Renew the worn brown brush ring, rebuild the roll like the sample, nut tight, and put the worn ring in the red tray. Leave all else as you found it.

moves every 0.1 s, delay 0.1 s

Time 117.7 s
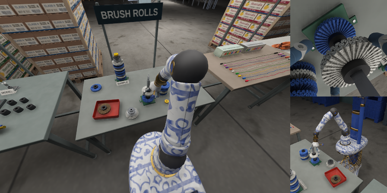C550 R517660389472592526432461562102t500446648i558525646m444524647e535545314 E483550

R500530500
R501519499
R501512500
R500505500
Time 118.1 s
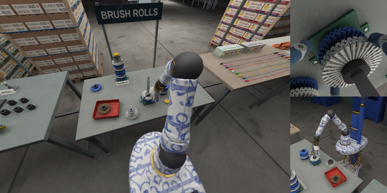C550 R517670389472592526432461562103t500446648i558525646m444524647e538549321 E483550

hold
hold
R500500500500502501500i479495501m520495500
R500499500t500495500i485498502m514499501
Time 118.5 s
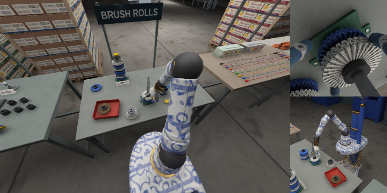C550 R517670389471592527433461563103t500446648i558525646m444524647e538549321 E483550

R500499500499502500500t500486500i497505502m501506502
R500499500499501500500t500482498i505510500m492511500
Rt500486498i506511499m491512499
Ri507509499m493510499
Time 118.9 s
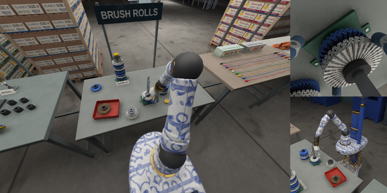C550 R517670389471592527434461564125t500429647i562533647m438533647e538549320 E483550

Ri503505499m497504499
R500498500t500499500i500502500m500501500
R501490499i498500500
R503480496
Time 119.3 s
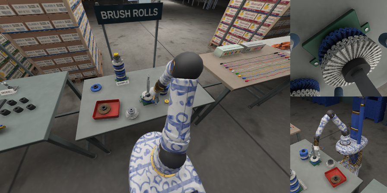C550 R517667388471592527434461564133t500426646i564537646m435538647e537548319 E483550

R510471489
R518466485
R528468494
R536475508
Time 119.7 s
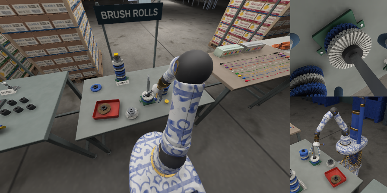C550 R525654385471592527434461564132t500426646i564537646m436537647e538542308 E483550

R538486523
R536496533
R536500538
R535500537
